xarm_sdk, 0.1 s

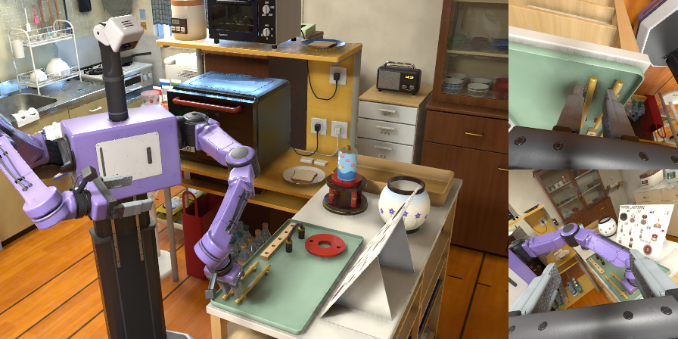R 546 -101 437, -17 97 -15, 96 13 -24, 94. L 550 137 68, -23 36 -91, -84 -54 0, 28. Base. Camera 1677 -392 1000, -80 43 -41, 48 88 -2
right.set_servo_cartesian([545.6, -101.2, 437.4, -122.2, -73.3, 41.3])
right.set_gripper_position(850)
left.set_servo_cartesian([550.1, 136.9, 68.3, -179.7, 25.0, -57.1])
left.set_gripper_position(252)
base.move(0.0, 0.0, 0.0)

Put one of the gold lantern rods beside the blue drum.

right.set_servo_cartesian([545.4, -100.7, 437.5, -122.2, -73.3, 41.2])
left.set_servo_cartesian([550.8, 137.8, 68.3, -179.8, 25.1, -57.1])
